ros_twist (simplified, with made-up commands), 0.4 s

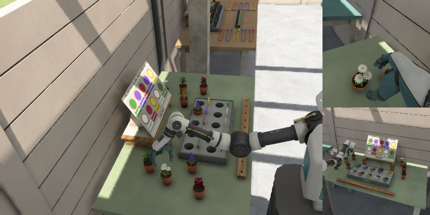R 684 -91 84, -14 24 -96, 87 50 0, 67, tips 15 6 124, 24 88 126, 6 88 125, -10 40 66, -21 39 60. Base. Camera 340 812 1161, 26 -75 -61, -96 -26 -9

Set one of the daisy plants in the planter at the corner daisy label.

twist: {linear: {x: -0.030, y: 0.051, z: -0.121}, angular: {x: 0.00, y: 0.00, z: 0.00}}
gripper: {position: 0.067}
thumb: {thumb_x: 0.000, thumb_y: 0.000, thumb_z: 0.000}
index: {index_x: 0.000, index_y: 0.000, index_z: 0.000}
middle: {middle_x: 0.000, middle_y: 0.000, middle_z: 0.000}
ring: {ring_x: 0.000, ring_y: 0.000, ring_z: 0.000}
little: {little_x: 0.000, little_y: 0.000, little_z: 0.000}
cmd_vel: {linear: {x: 0.000, y: 0.000}, angular: {z: 0.000}}
